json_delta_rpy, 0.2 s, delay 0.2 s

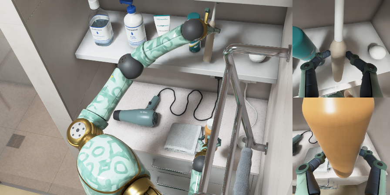R 430 0 221, 77 50 -40, 54 -84 0, 42, tips 0 -25 95, 0 28 95. L 567 128 617, 75 26 -61, 33 -95 0, 22, tips 0 12 96, 0 -21 96. Camera -134 -540 1465, 32 55 -77, 76 -63 -13

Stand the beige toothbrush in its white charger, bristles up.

{"right": {"grip": 0.33}, "left": {"grip": 0.09}}
